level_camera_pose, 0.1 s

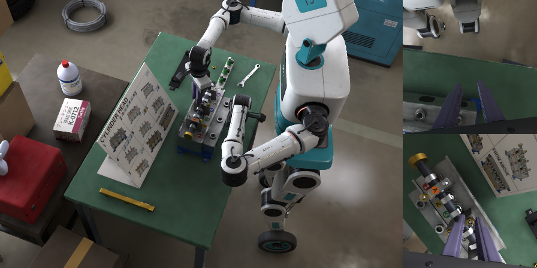R 46 1534 1208, 1 100 0, -48 0 88, 21. L 200 1597 1039, 0 100 1, -5 1 -100, 32. Base. Camera 2517, 3 83 56, 100 -4 0
R511884552501600500452500588021 L550899510500600501495501400032 B500500500

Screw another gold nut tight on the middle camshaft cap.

R511884552501600501436500577000
